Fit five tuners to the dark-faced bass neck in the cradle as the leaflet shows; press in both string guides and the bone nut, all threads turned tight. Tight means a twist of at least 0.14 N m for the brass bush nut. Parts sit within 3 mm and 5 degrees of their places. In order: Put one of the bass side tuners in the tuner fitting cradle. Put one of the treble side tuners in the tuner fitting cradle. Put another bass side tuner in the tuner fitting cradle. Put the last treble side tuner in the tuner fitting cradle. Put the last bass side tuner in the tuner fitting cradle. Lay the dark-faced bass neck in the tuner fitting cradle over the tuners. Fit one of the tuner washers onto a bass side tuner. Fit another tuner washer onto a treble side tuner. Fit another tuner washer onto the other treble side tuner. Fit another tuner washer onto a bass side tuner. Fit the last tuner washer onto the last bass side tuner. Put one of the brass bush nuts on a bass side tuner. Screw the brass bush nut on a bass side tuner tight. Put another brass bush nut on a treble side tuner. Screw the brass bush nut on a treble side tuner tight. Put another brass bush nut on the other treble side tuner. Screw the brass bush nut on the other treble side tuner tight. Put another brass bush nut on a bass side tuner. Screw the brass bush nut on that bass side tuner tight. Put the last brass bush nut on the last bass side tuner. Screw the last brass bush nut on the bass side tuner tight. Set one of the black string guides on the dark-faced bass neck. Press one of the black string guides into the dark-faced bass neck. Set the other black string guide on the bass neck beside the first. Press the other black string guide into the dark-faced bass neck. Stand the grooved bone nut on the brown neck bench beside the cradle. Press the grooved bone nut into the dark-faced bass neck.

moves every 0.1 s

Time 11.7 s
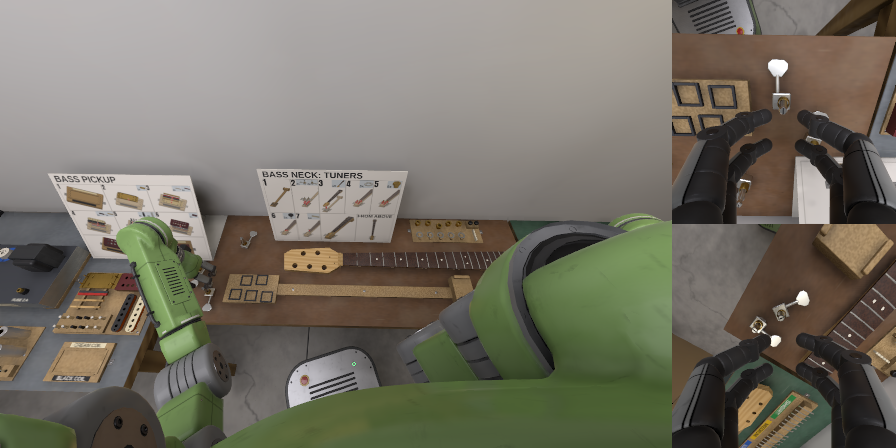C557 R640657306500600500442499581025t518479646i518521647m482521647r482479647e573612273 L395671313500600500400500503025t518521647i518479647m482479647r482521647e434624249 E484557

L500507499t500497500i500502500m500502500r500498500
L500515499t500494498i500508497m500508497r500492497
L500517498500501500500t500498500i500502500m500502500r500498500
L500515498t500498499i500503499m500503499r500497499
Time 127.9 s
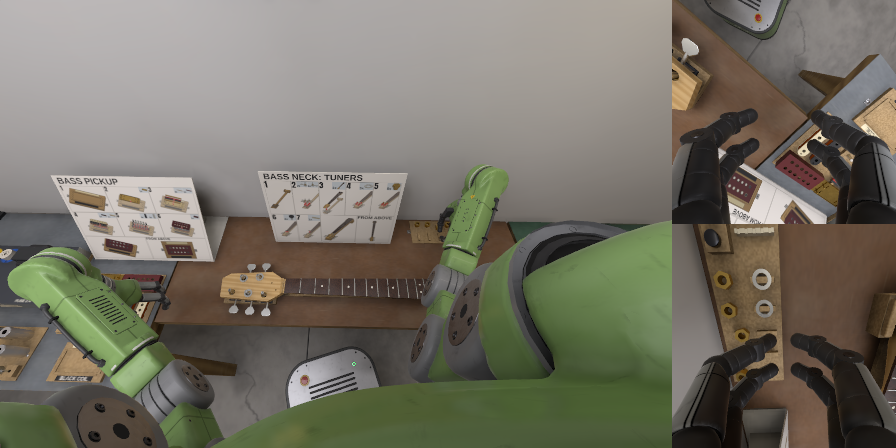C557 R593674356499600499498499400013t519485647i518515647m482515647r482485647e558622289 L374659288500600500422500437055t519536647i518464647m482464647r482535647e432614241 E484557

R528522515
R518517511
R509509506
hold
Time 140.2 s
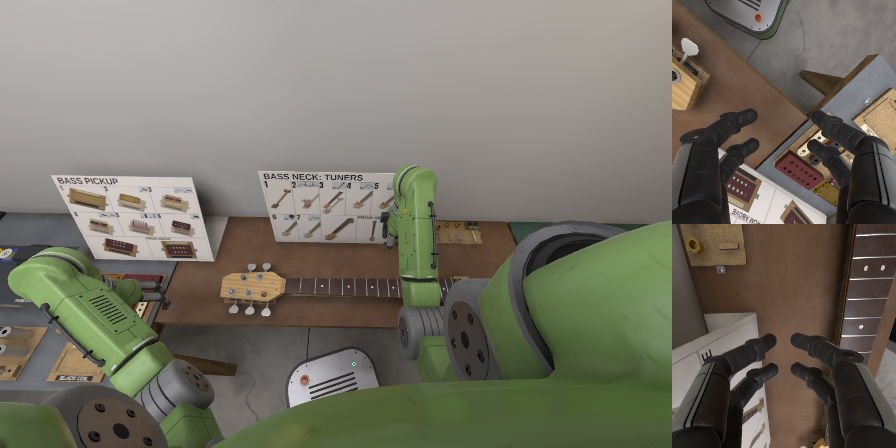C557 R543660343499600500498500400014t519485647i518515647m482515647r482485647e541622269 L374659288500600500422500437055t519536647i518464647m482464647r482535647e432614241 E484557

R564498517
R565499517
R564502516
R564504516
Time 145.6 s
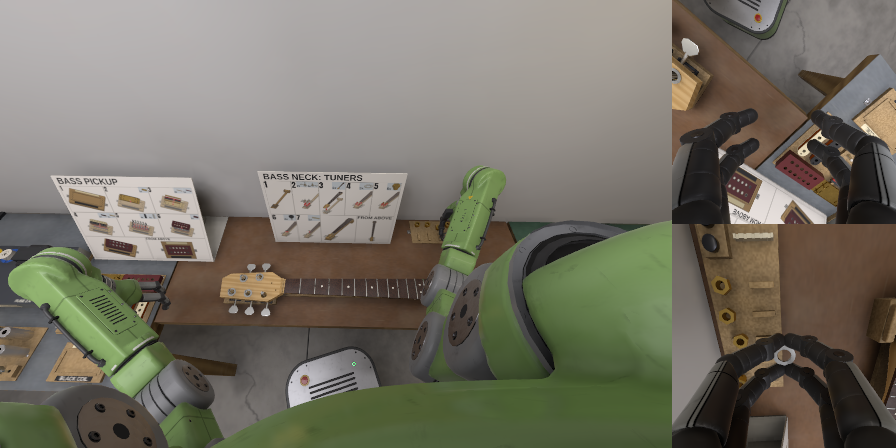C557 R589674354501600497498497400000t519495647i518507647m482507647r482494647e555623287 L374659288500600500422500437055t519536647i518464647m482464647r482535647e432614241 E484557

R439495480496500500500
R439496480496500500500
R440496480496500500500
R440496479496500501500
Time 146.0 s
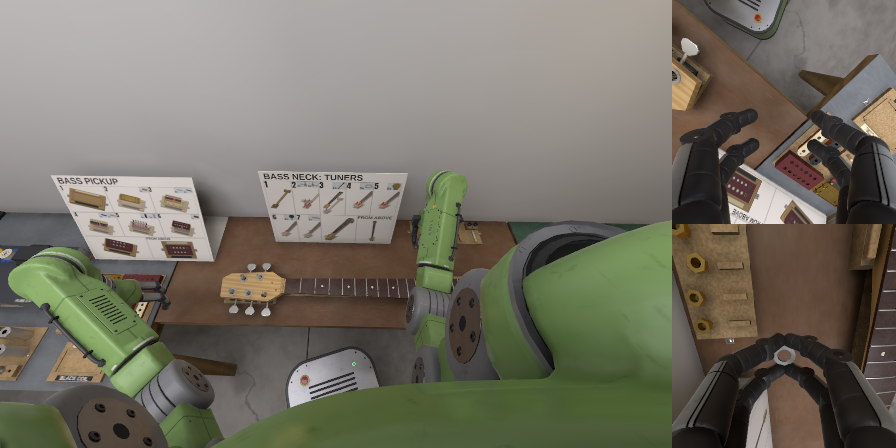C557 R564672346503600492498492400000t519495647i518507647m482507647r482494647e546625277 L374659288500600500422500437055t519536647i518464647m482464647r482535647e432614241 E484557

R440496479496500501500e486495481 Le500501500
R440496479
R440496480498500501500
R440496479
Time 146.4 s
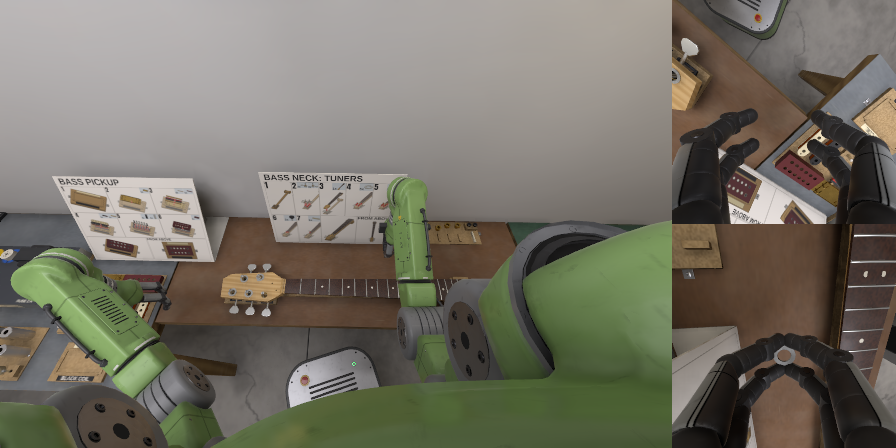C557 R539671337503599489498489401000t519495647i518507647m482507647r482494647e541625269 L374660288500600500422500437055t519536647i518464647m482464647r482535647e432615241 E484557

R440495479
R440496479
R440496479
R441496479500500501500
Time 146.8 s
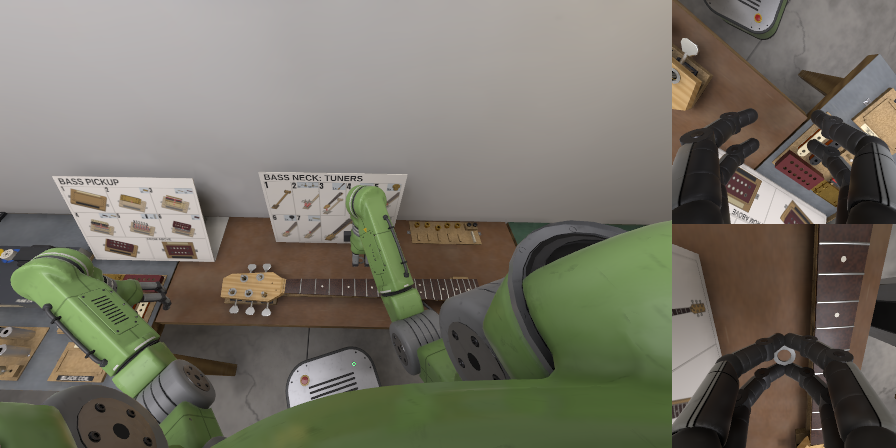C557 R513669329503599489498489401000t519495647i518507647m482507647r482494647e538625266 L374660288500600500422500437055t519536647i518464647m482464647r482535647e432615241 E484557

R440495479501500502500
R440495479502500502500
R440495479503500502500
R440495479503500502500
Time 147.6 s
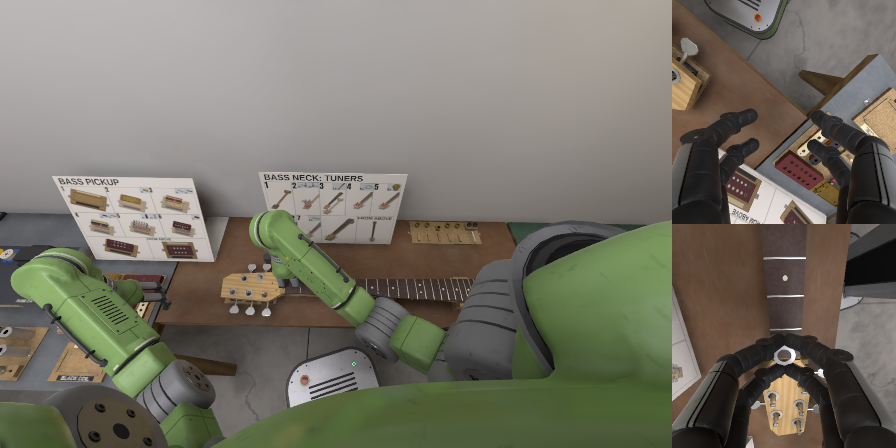C557 R466666313502600496498496400000t519495647i518507647m482507647r482494647e521628272 L374660288500600500422500437055t519536647i518464647m482464647r482535647e432615241 E484557

R447496481503500502500
R458502484502500502500
R470509489
R483515493501500502500
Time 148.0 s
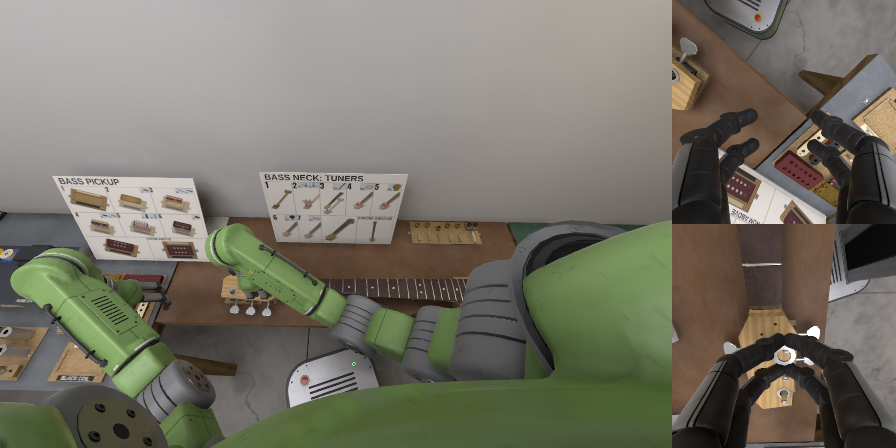C557 R444667306501600499498499400000t519495647i518507647m482507647r482494647e510628273 L374660288500600500422500437055t519536647i518464647m482464647r482535647e433615241 E484557

R493517497
R499512499
R501504499
R501500499
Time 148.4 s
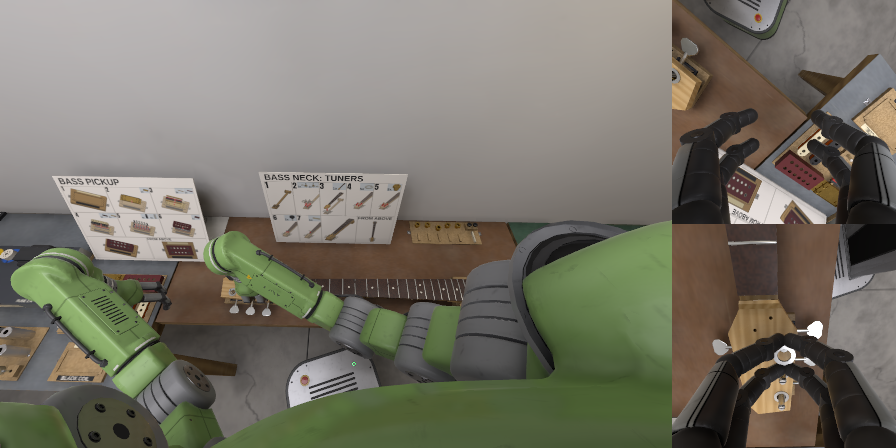C557 R442672305500600500498500400000t519495647i518507647m482507647r482494647e509630273 L374660288500600500422500437055t519536647i518464647m482464647r482535647e432615241 E484557

hold
hold
hold
hold
R503499500
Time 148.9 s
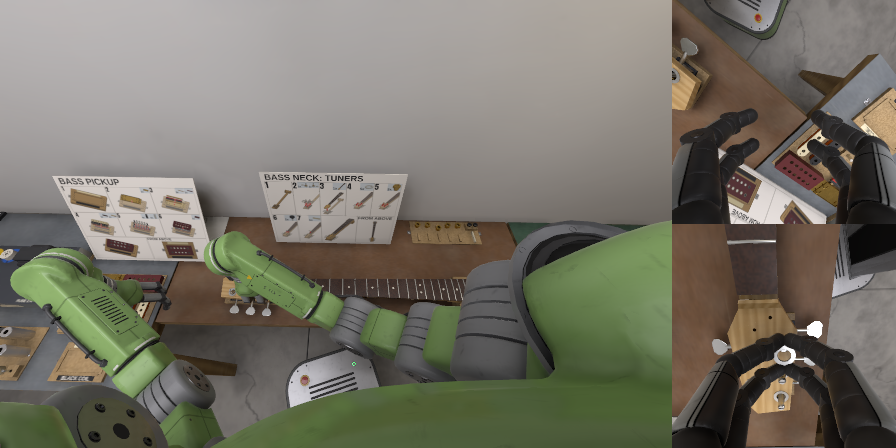C557 R442672305500600500498500400000t519495647i518507647m482507647r482494647e509630273 L374660288500600500422500437055t519536647i518464647m482464647r482535647e433615241 E484557

hold
hold
R501500499
hold
R501502499e497507501
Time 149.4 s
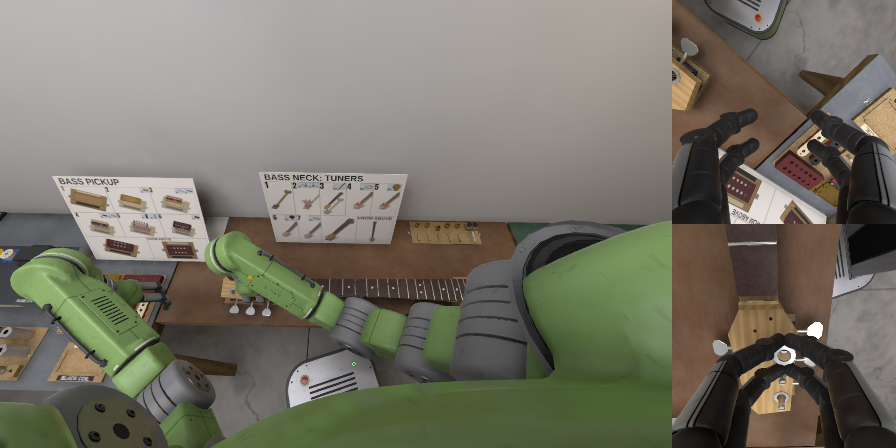C557 R442672305500600500498500400000t519495647i518507647m482507647r482494647e509630273 L374660288500600500422500437055t519536647i518464647m482464647r482535647e432615241 E484557

R501505499e499507501
R501508500
R501508500
R502510499
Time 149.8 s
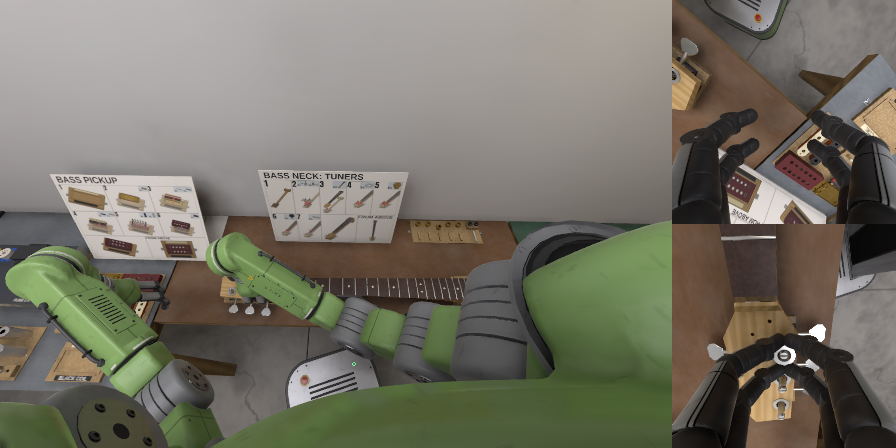C557 R442674305500600500498500400000t519495647i518507647m482507647r482494647e509631273 L374658288500600500422500437055t519536647i518464647m482464647r482535647e432614241 E484557

R501507499
R501505499
R501504500
Rt500502499i500497499m500497499r500503499
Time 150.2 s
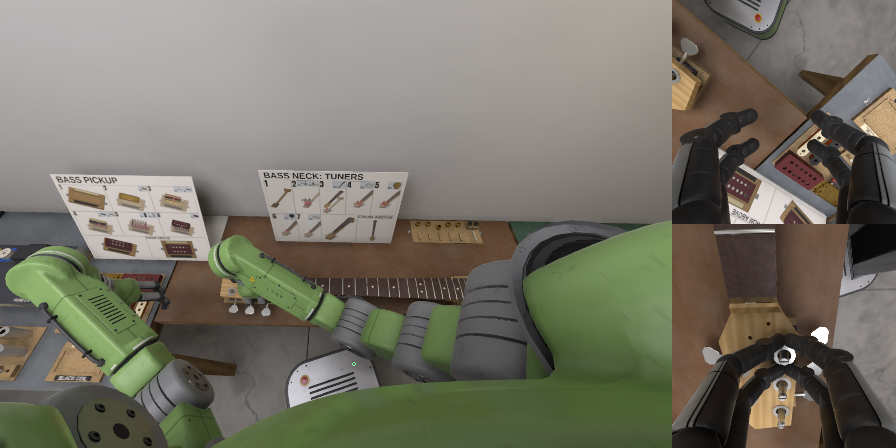C557 R442676305500600500498500400000t519495647i518507647m482507647r482494647e510631272 L374658288500600500422500437055t519536647i518464647m482464647r482535647e432614241 E484557

Rt500497499i500501499m500502499r500498499
R502500499t500492500i500506500m500507500r500493500
Rt500491500i500508500m500508500r500492500
hold
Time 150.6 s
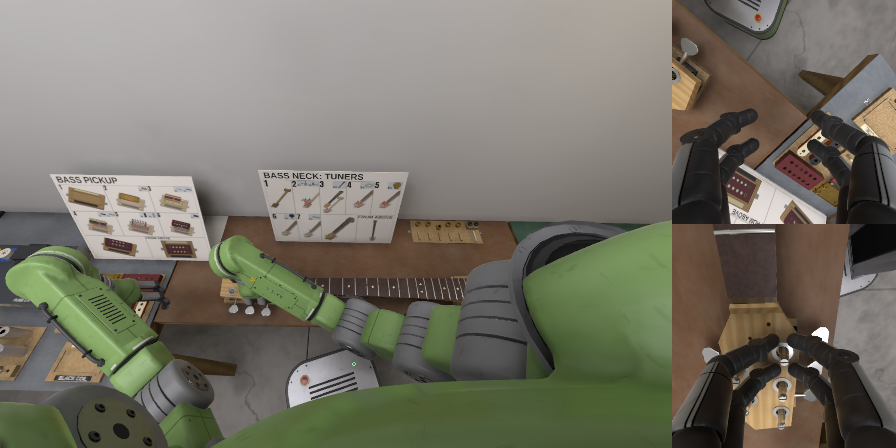C557 R442677305500600500498500400009t519487647i518512647m482513647r482487647e510632272 L374658288500600500422500437055t519536647i518464647m482464647r482535647e432614241 E484557

Rt500496500i500505500
Ri500503500
hold
Ri500501500
Rt500501500i500499500
Ri500499500
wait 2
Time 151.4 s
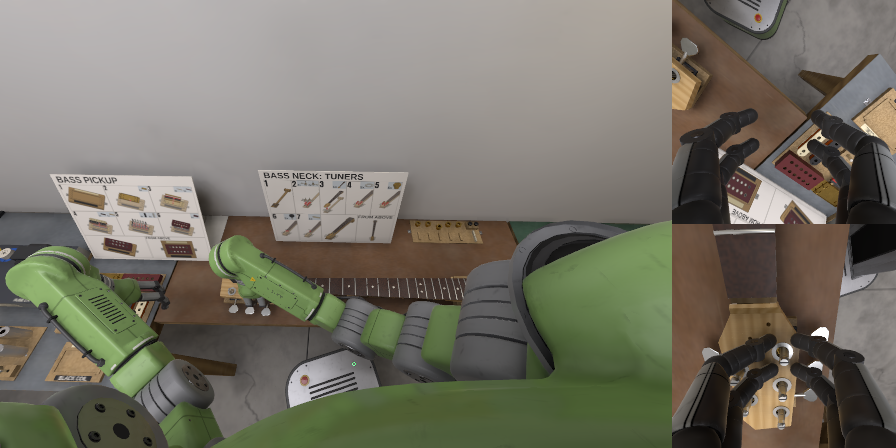C557 R442677305500600500498500400013t519485647i518515647m482514647r482486647e510632272 L374658288500600500422500437055t519536647i518464647m482464647r482535647e432614241 E484557

R501487499t500495500i500505500m500506500r500495500
R502474500m500507500
R507468502500502500500m500505500
R515470505500504500500m500502500
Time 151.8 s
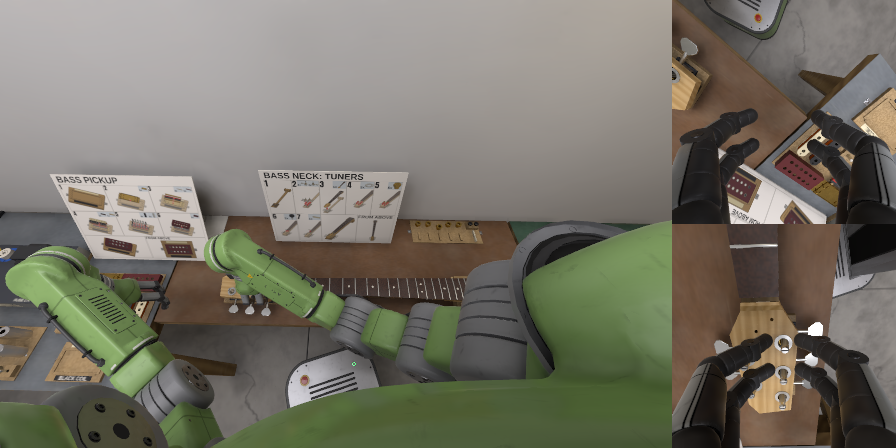C557 R442670305499600500498500400021t519481647i518519647m482519647r482482647e510629273 L374658288500600500422500437055t519536647i518464647m482464647r482535647e432614241 E484557

R530478511500507500500
R544486518500510500500m500499500
R555490522500512500500
R561491524500514500500
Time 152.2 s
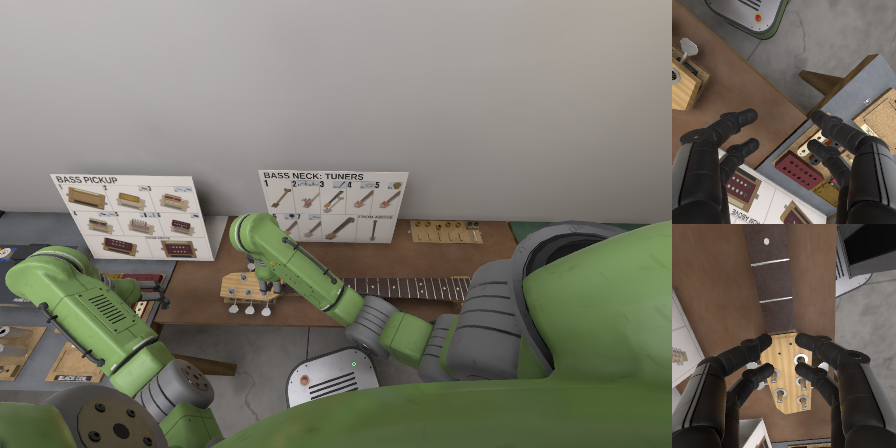C557 R456661311498600500486500401023t519480647i518520647m482520647r482481647e520628272 L374658288501600500422501437055t519536647i518464647m482464647r482535647e432614241 E484557

R563493525500515499500
R562493525500515499500
R562493525500515500500
R562493525500515500500
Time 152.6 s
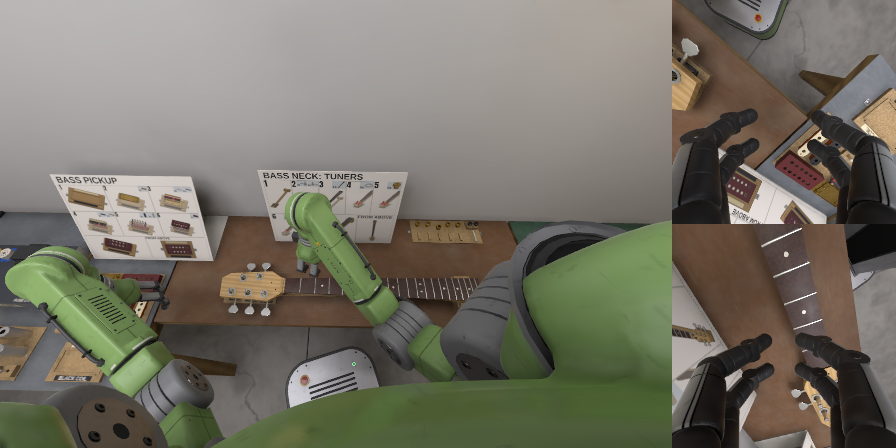C557 R485658323497600500463499407023t519480647i518520647m482520647r482481647e532625268 L374658288500600500422500437055t519536647i518464647m482464647r482535647e432614241 E484557

R562493525501515499500
R562493525501514499500
R562493525501514499500
R562492525501515499500
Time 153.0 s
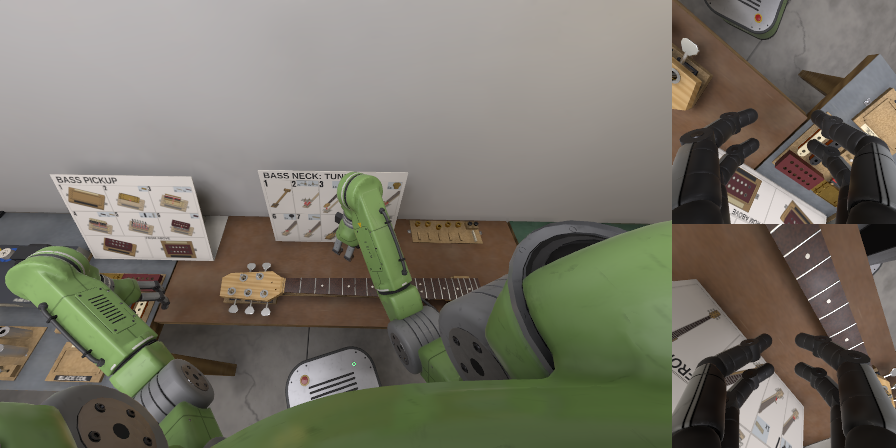C557 R510655334497600502444499417023t519480647i518520647m482519647r482481647e538622267 L374658288500600500422500437055t519536647i518464647m482464647r482535647e432614241 E484557

R563492524501515499500
R562493524500515500500
R562494525501516500500
R562496526501517499500
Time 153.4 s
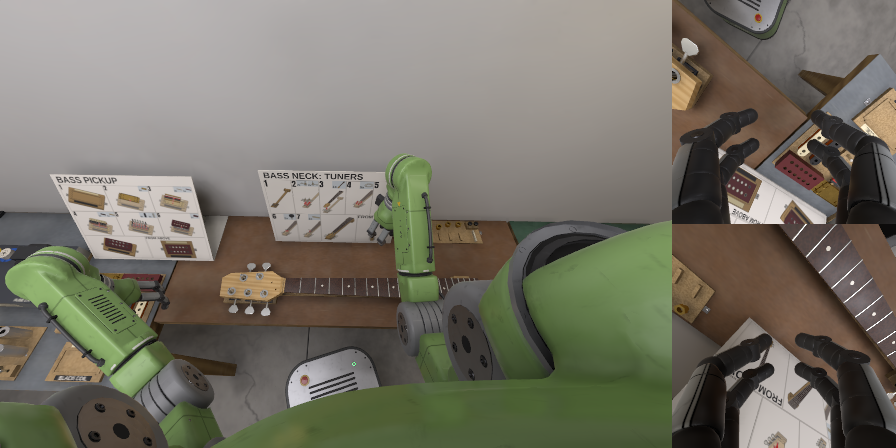C557 R536652345496600503427499431023t519480647i518520647m482519647r482481647e541619272 L374658288500600500422500437055t519536647i518464647m482464647r482535647e432614241 E484557

R562499527501518499500
R561504528501520499500
R557513530502525499500
R551523531502529499500
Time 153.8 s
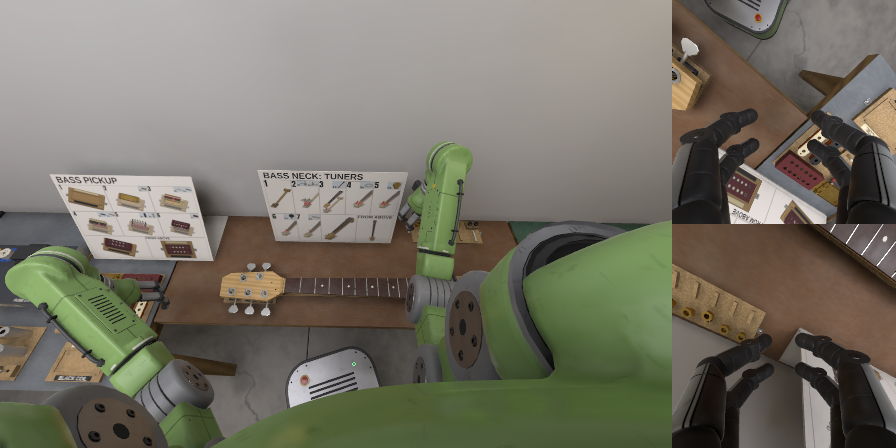C557 R558653355497600504413499451023t519480647i518520647m482519647r482481647e547621285 L374658288500600500422500437055t519536647i518464647m482464647r482535647e432614241 E484557

R539533529502531499500
R527540525502530499500
R516538518503523499500
R509532511503515499500
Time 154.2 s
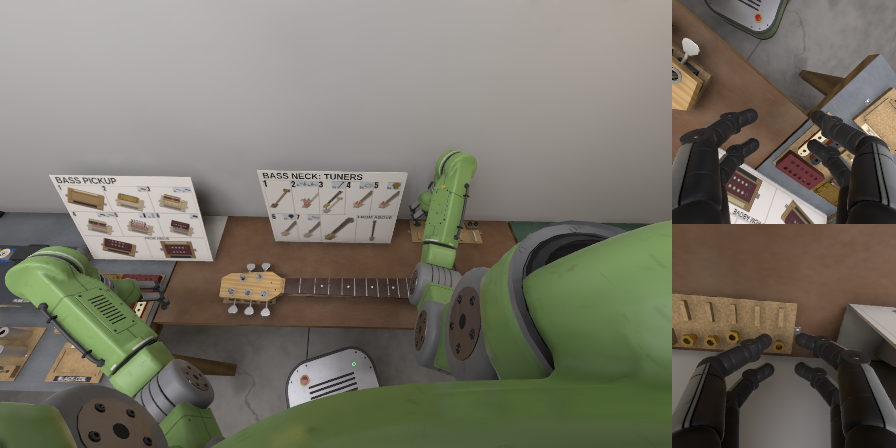C557 R572670367499600506400499494023t519480647i518520647m482519647r482481647e552628292 L374658288500600500422500437055t519536647i518464647m482464647r482535647e431614241 E484557

R505526504502508499500
R502522501502504500500
R501513500
hold
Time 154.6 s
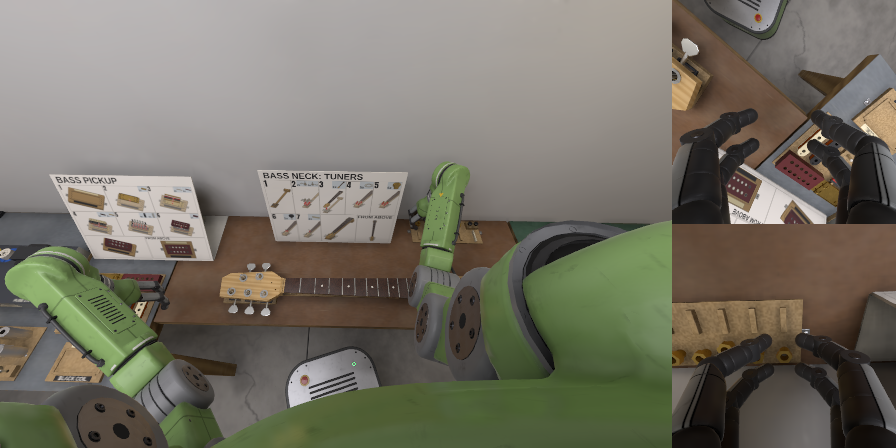C557 R574679369500600508400499502023t519480647i518520647m482519647r482481647e552631292 L374658288500600500422500437055t519536647i518464647m482464647r482535647e432614241 E484557

R500500499
hold
hold
hold
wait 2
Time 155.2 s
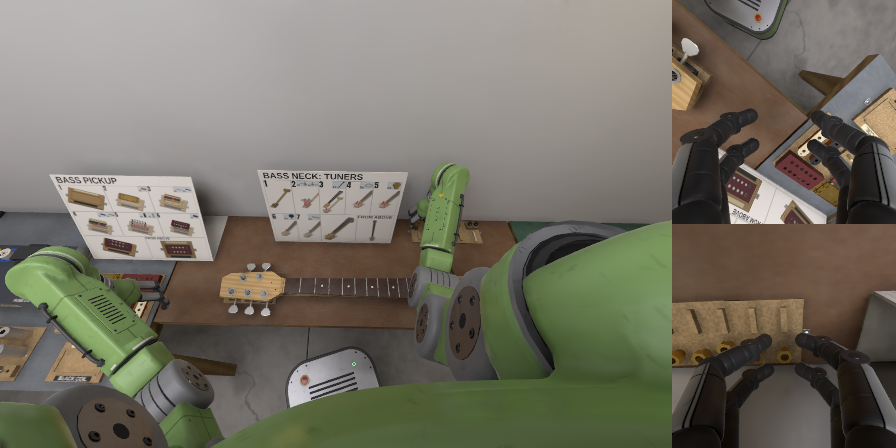C557 R574679369500600508400500502023t519480647i518520647m482519647r482481647e552631292 L374658288500600500422500437055t519536647i518464647m482464647r482535647e432614241 E484557

hold
R499503498500498500500
R499507497500496500500
R500509498500496500500
R501508499500497500500
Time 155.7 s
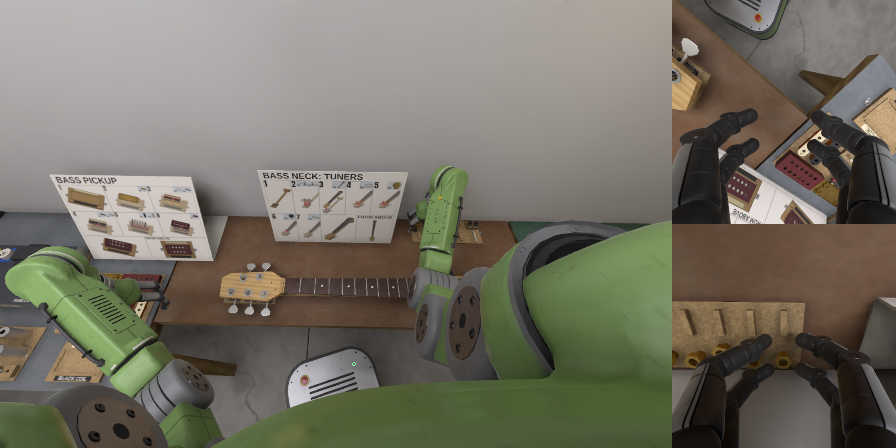C557 R574682369499600508400500498023t519480647i518520647m482519647r482481647e552631291 L374658288500600500422500437055t519536647i518464647m482464647r482535647e432614241 E484557

R500507499500498500500
R500507499
R500505499
R500502499
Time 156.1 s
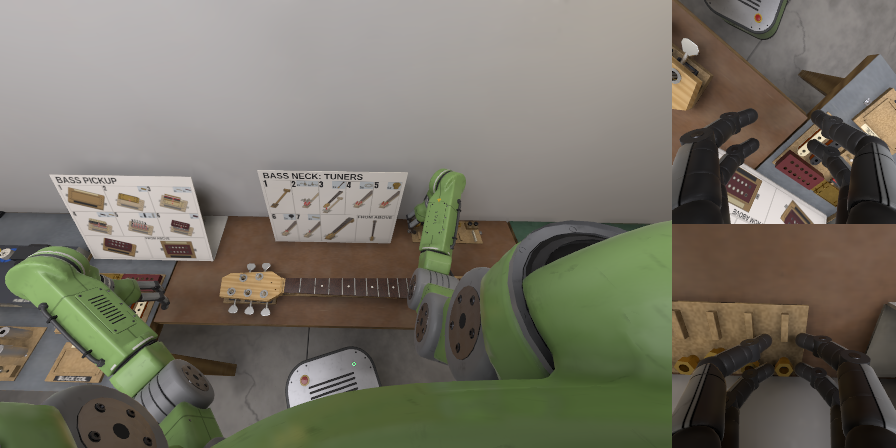C557 R574685369499600508400500496023t519480647i518520647m482519647r482481647e551632291 L374658288500600500422500437055t519536647i518464647m482464647r482535647e432614241 E484557

Rr500499500
hold
Rt500503500i500497500m500497500r500502500
R501500499t500505500i500495500m500495500r500505500
Rt500505500i500495500m500495500
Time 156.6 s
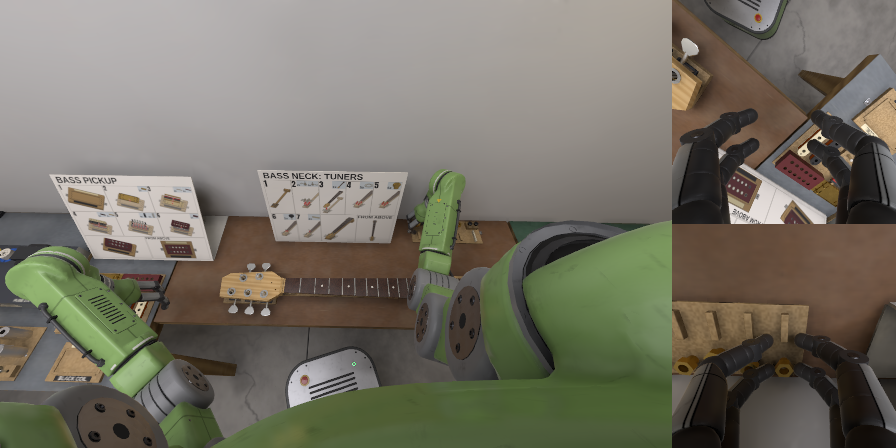C557 R574685369499600508400500496019t519483647i518518647m482518647r482482647e552632291 L374658288500600500422500437055t519536647i518464647m482464647r482535647e432614241 E484557

Rt500505500i500495500m500499500r500499500
Rt500502498i500496498m500494497r500505498
Rt500504498i500494497m500490496r500509497
Ri500495497r500509497
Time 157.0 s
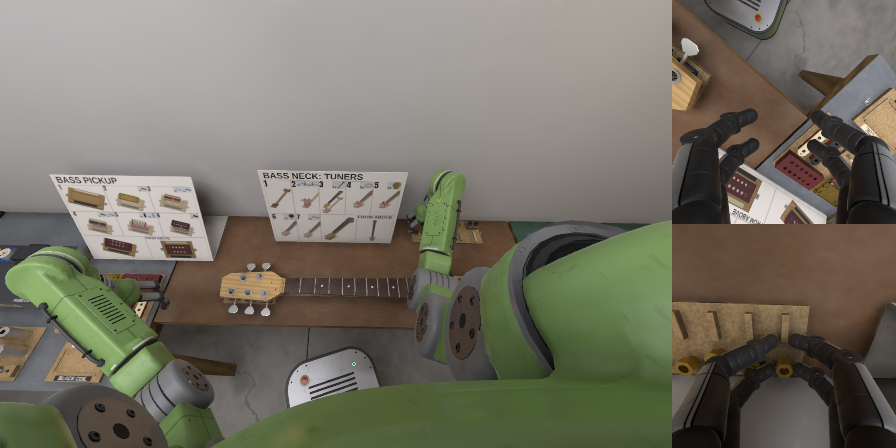C557 R574685369499600508400500496009t519487646i518513646m482517647r482483647e552632291 L374658288500600500422500437055t519536647i518464647m482464647r482535647e432614241 E484557

Rt500502499
hold
hold
hold
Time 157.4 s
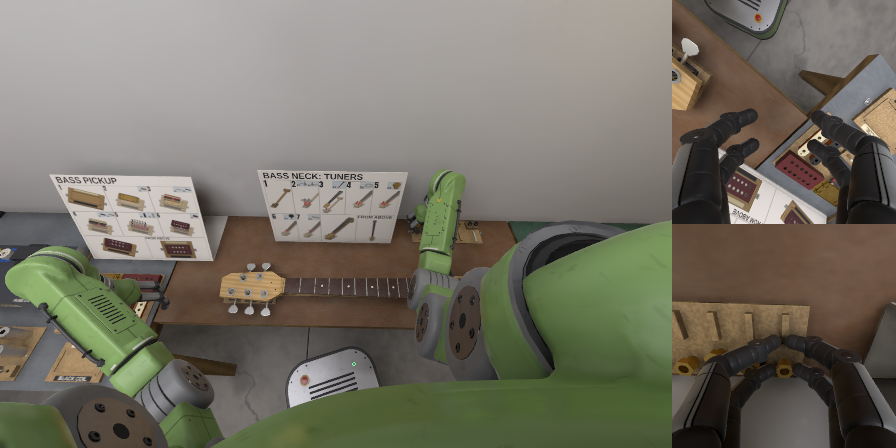C557 R574685369499600508400500496003t519490644i518509644m482516646r482483646e552632291 L374658288500600500422500437055t519536647i518464647m482464647r482535647e432614241 E484557

hold
hold
hold
hold
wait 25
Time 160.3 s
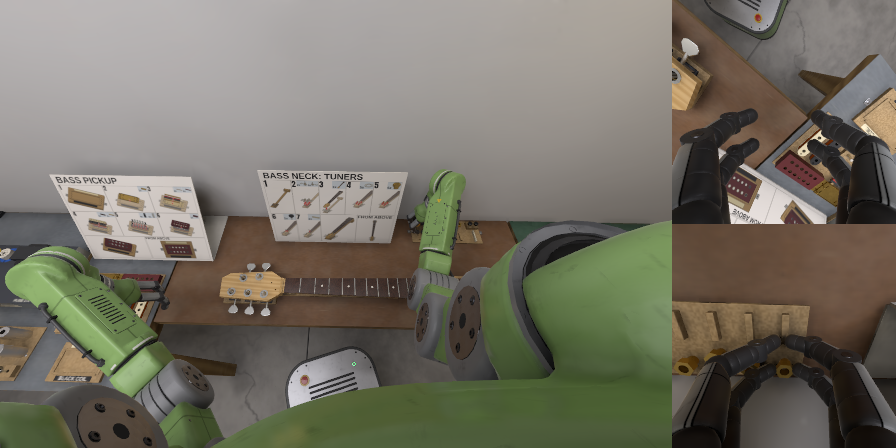C557 R574685369499600508400500496003t519490644i518509644m482516646r482483646e552632291 L374658288500600500422500437055t519536647i518464647m482464647r482535647e432614241 E484557

R500490499
R499481499
R499476499
R498477497t500499501i500502501m500494498r500506498
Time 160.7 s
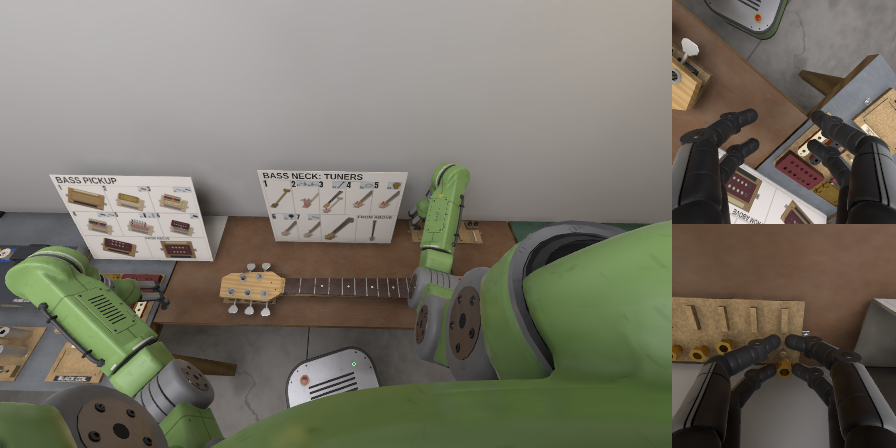C557 R574679369499600508400500496003t519490644i518509644m482516646r482484646e552631291 L374658288500600500422500437055t519536647i518464647m482464647r482535647e432614241 E484557

R496475495500499500500t500499500i500500501m500493497r500507497
R493471494m500492497r500508497
R487462490499498500500i500499500
R481455485499497500500t500501500
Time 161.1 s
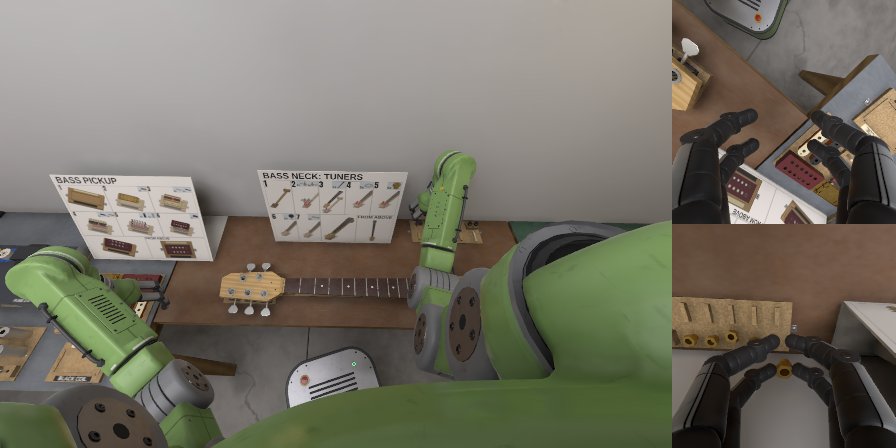C557 R570666366500600508400500495004t519489644i518509644m482516646r482484646e551629291 L374658288500600500422500437055t519536647i518464647m482464647r482535647e432614241 E484557

R472455480500496500500
R463459476500495500500
R453469474499494500500
R447480472498493501500
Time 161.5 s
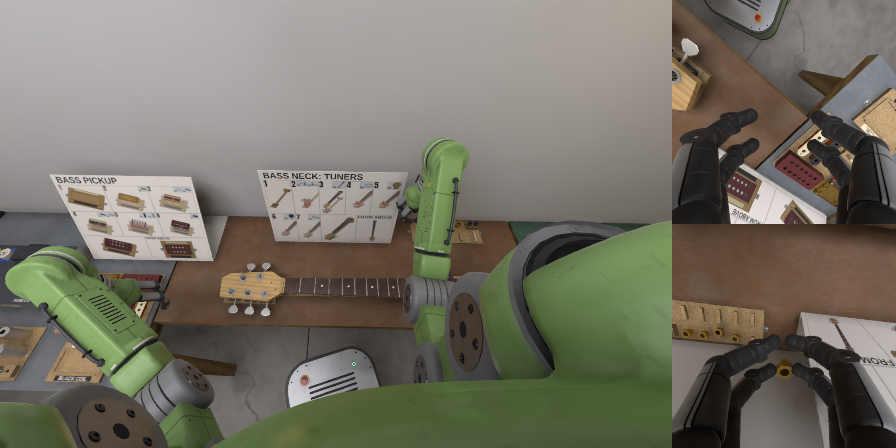C557 R553648356500600509401501487003t519490644i518509644m482516646r482484646e545621283 L374658288500600500422500437055t519536647i518464647m482464647r482535647e432614241 E484557

R443490472498492501500
R442497473499492501500
R442502473499492501500
R443505473499492501500
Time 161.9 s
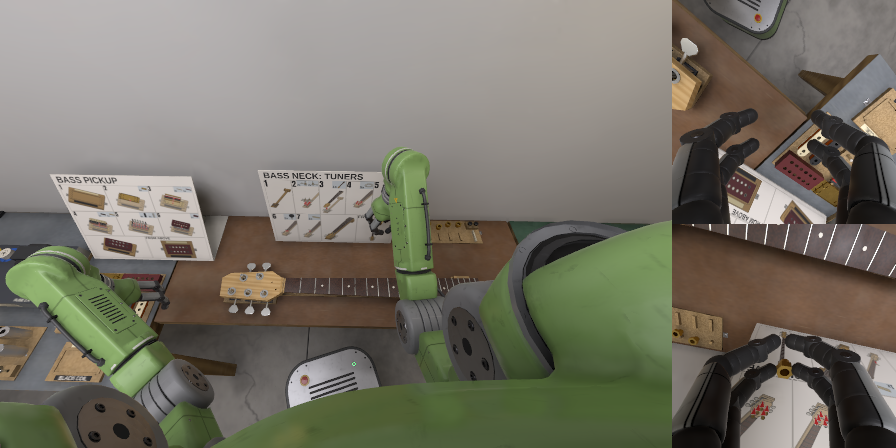C557 R528647345499600508403501475003t519490644i518509644m482516646r482484646e540619272 L374658288500600500422500437055t519536647i518464647m482464647r482535647e432614241 E484557

R442507473499492501500
R442507473499493501500
R442507473499493501500
R442507473500492501500
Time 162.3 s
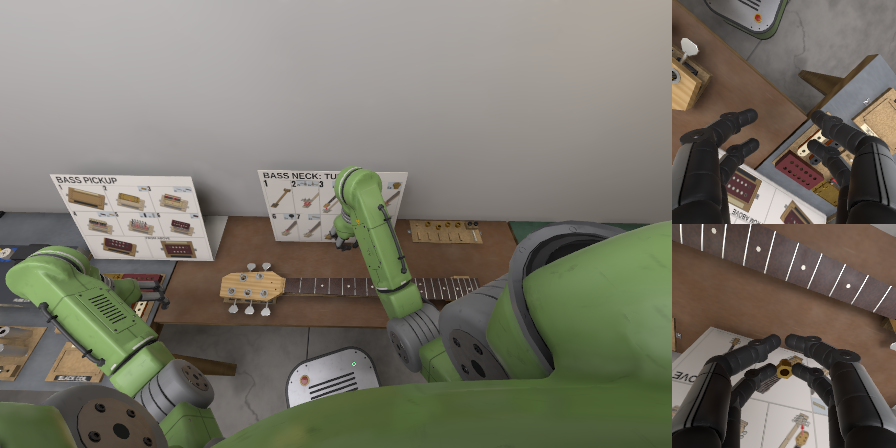C557 R504650334498600508406501465003t519490644i518509644m482516646r482484646e537621267 L374658288500600500422500437055t519536647i518464647m482464647r482535647e432614241 E484557

R442507474500492501500
R442507474499492501500
R442507473499492501500
R442507473500492501500
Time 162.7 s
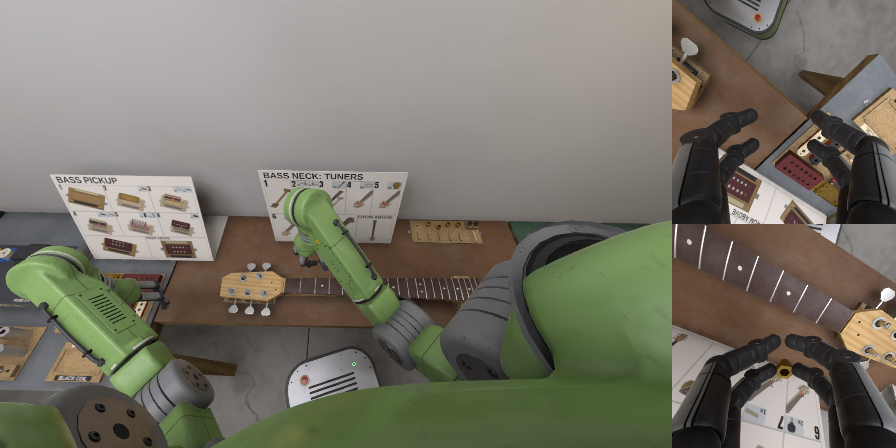C557 R479653323498600507411501455003t519490644i518509644m482516646r482484646e531623269 L374658288500600500422500437055t519536647i518464647m482464647r482535647e432614241 E484557

R442506473500493501500
R442506473499492501500
R442506473499492501500
R443506473500492502500
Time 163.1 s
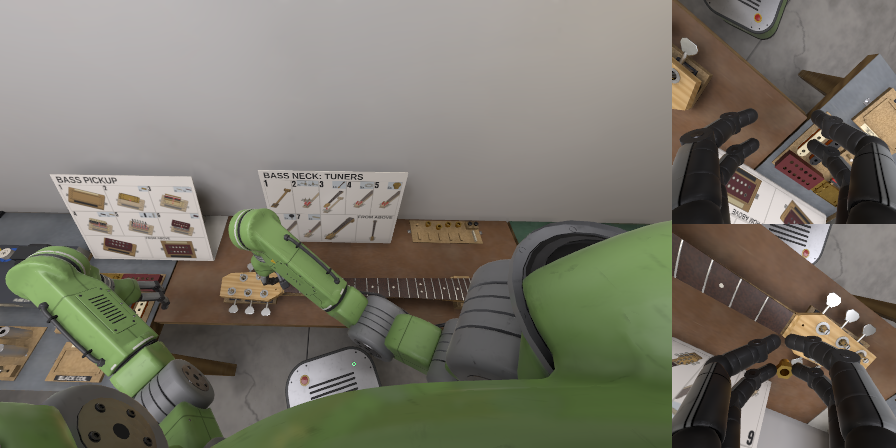C557 R454656312497600507416501445003t519490644i518509644m482516646r482484646e519625272 L374658288500600500422500437055t519536647i518464647m482464647r482535647e432614241 E484557

R445506474500493502500
R450507477500493501500
R461510482500495501500
R474515486500496502500
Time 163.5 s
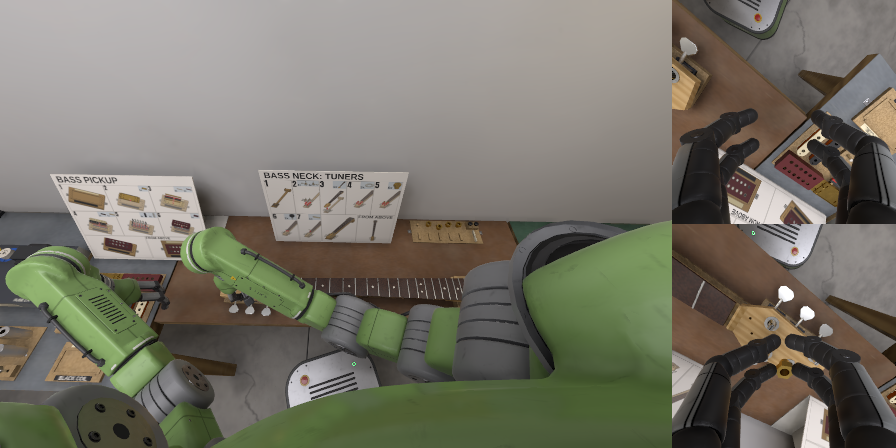C557 R435660304497600506421501439003t519490644i518509644m482516646r482484646e505625273 L374658288500600500422500437055t519536647i518464647m482464647r482535647e433614241 E484557

R486519492
R495519496
R499513498
hold
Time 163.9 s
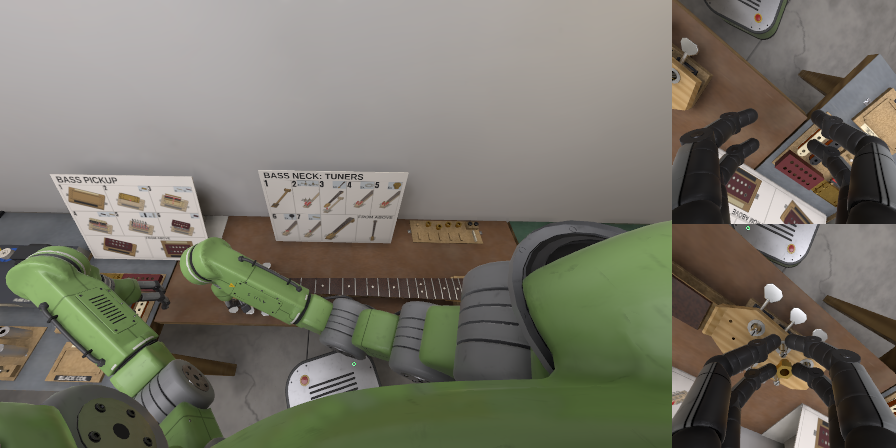C557 R432667302495600506422500437003t519490644i518509644m482516646r482484646e504628272 L374658288500600500422500437055t519536647i518464647m482464647r482535647e432614241 E484557

hold
hold
hold
R502499500
R503499500
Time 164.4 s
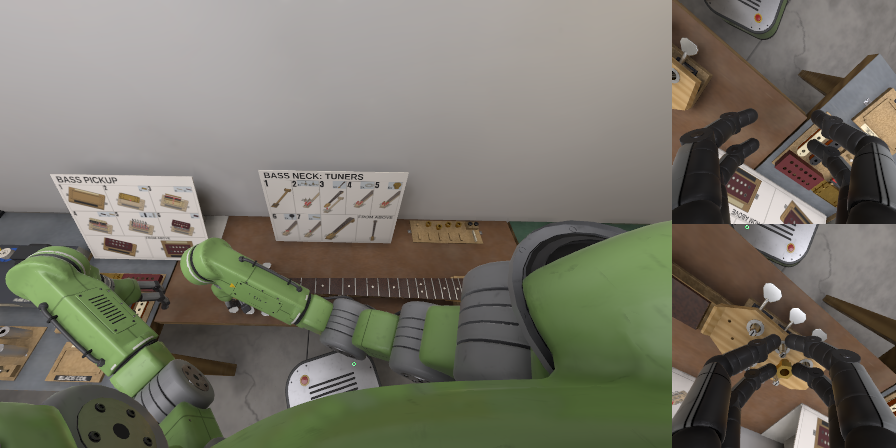C557 R432667302495600506422500437003t519490644i518509644m482516646r482484646e504628272 L374658288500600500422500437055t519536647i518464647m482464647r482535647e432614241 E484557

hold
hold
hold
hold
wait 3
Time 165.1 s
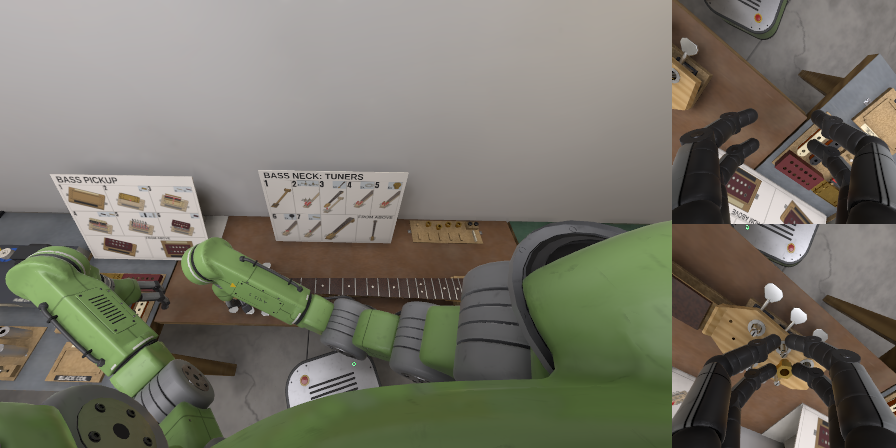C557 R433667302495600506422500437003t519490644i518509644m482516646r482484646e504628272 L374658288500600500422500437055t519536647i518464647m482464647r482535647e432614241 E484557

R502503499
R503506499
R503506499
R502504499
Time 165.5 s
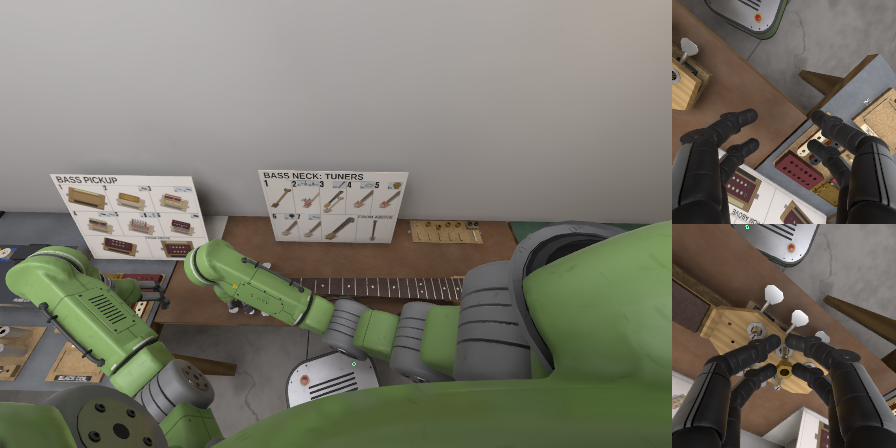C557 R433669302495600506422500437003t519490644i518509644m482516646r482484646e505629271 L374658288500600500422500437055t519536647i518464647m482464647r482535647e432614241 E484557

R501503500
R501502500
hold
R501500499
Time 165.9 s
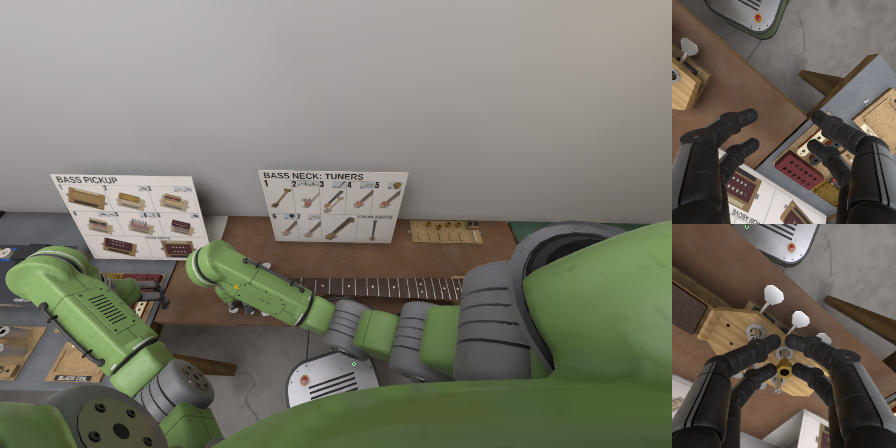C557 R433670302495600506422500437003t519490644i518509644m482516646r482484646e505629271 L374658288500600500422500437055t519536647i518464647m482464647r482535647e432614241 E484557

R501500498
R502501498
R502504499
R501508500
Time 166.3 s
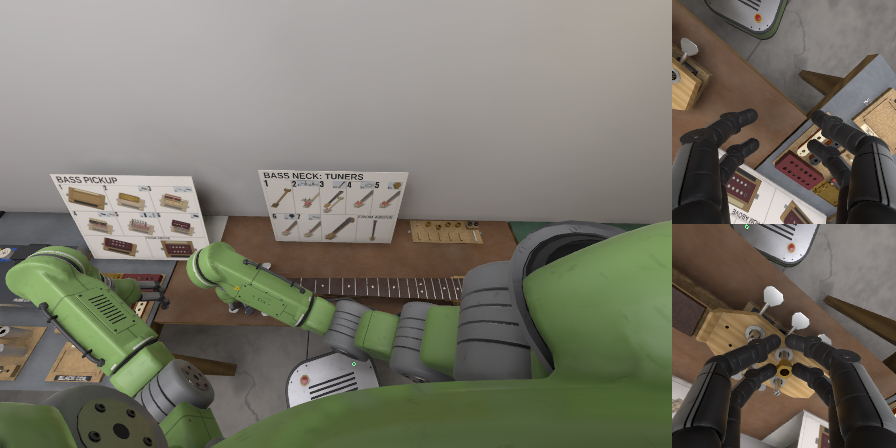C557 R433671302495600506422500437003t519490644i518509644m482516646r482484646e506630271 L374658288500600500422500437055t519536647i518464647m482464647r482535647e432614241 E484557

R501509501
R501509501
R501506501500500500500
R501504501
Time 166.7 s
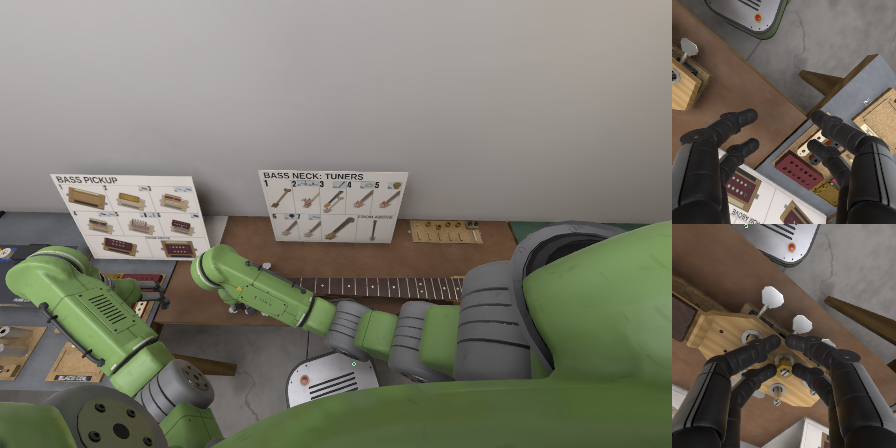C557 R433675303495600506422500437003t519490644i518509644m482516646r482484646e506630271 L374658288500600500422500437055t519536647i518464647m482464647r482535647e432614242 E484557

Rr500507498
R500501499
R501500499
R502500499
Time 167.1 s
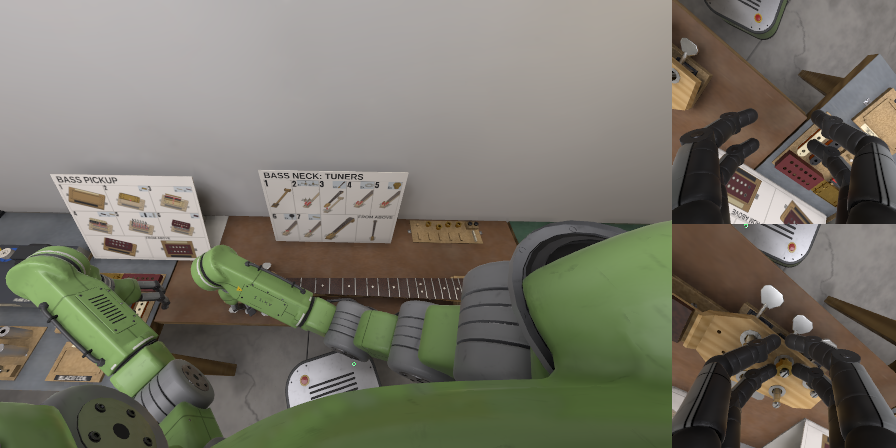C557 R433676303495600506422500437003t519490644i518509644m482515646r482484646e506630271 L374658289500600500422500437055t519536647i518464647m482464647r482535647e432614241 E484557

hold
R502501500
R502502499
R501502499500503500500
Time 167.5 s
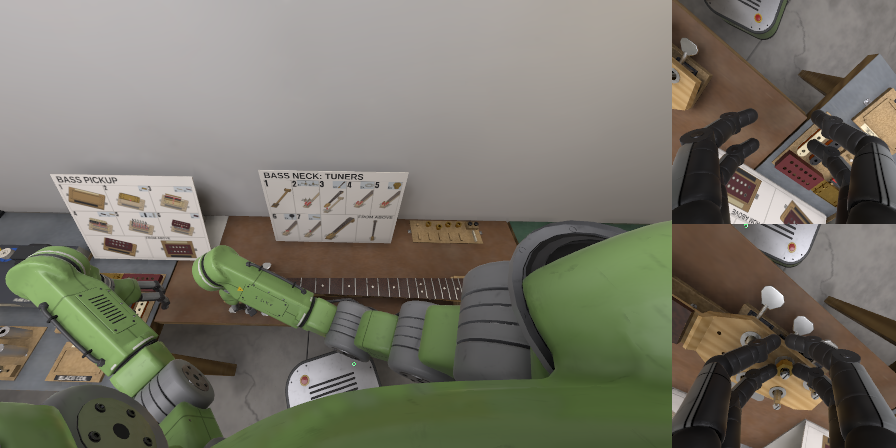C557 R433676303495600506422500437003t519490644i518509644m482516646r482485646e506631271 L374658288500600500422500437055t519536647i518464647m482464647r482535647e432614241 E484557

R498501498500519500500
R495501498500537500500
R493501498500546500500
R493501499500547500500
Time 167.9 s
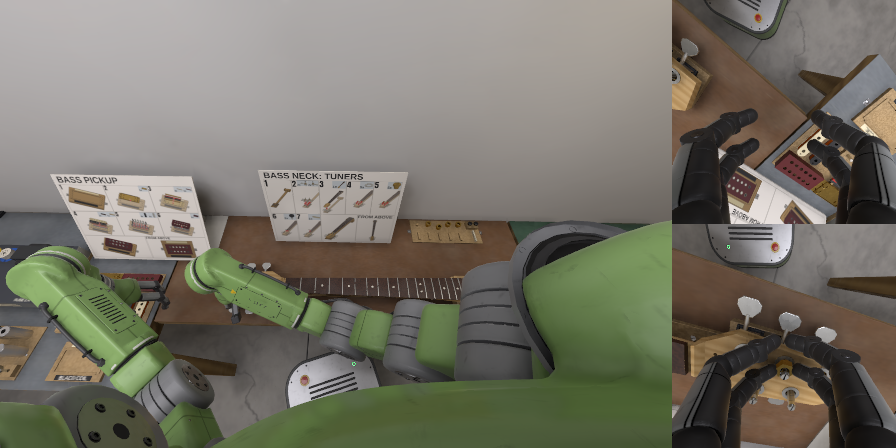C557 R431676302498600508403500477003t519490644i518509644m482516646r482484646e503629271 L374658289500600500422500437055t519536647i518464647m482464647r482535647e432614242 E484557

R493501500500548500500
R494500501500548500500
R495500503500547500500
R495501504500544501500
